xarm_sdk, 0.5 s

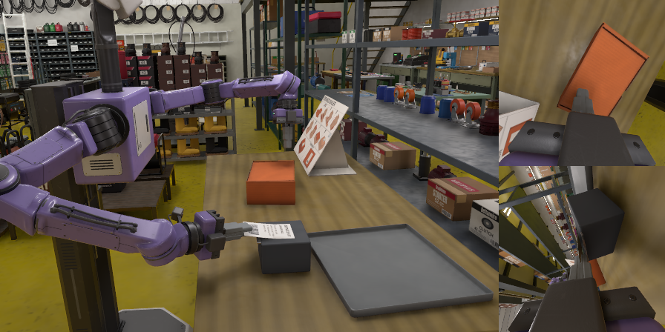R 436 -420 88, 84 52 -15, -18 0 -98, 0. L 604 94 161, -3 -24 -97, -98 -20 8, 0. Base. Camera 427 -1261 486, 3 96 -28, 100 -4 -3
right.set_servo_cartesian([436.4, -420.5, 88.3, -98.8, 5.3, -59.2])
right.set_gripper_position(1)
left.set_servo_cartesian([603.7, 93.7, 160.6, 175.2, -13.1, -77.5])
left.set_gripper_position(0)
base.move(0.0, 0.0, 0.0)

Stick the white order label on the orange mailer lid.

right.set_servo_cartesian([420.2, -376.7, 141.6, -100.8, 5.9, -60.7])
left.set_servo_cartesian([602.3, 94.0, 161.7, 175.3, -13.1, -77.5])
